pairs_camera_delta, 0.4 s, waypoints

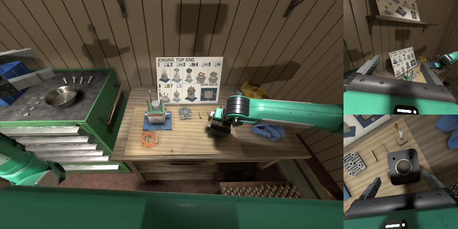R 253 37 635, 13 28 95, 95 25 -20, 110. L -336 -129 313, 64 -54 54, 76 56 -34, 110. Base. Head 2 50. Camera 641, 0 -64 -77

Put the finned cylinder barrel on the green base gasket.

R: position x=+12 y=+2 z=+2 rotation rx=-0.1 ry=+0.2 rz=+0.2 | L: position x=+0 y=+0 z=+0 | base forward=+0 left=+0 turn_left=+0.0
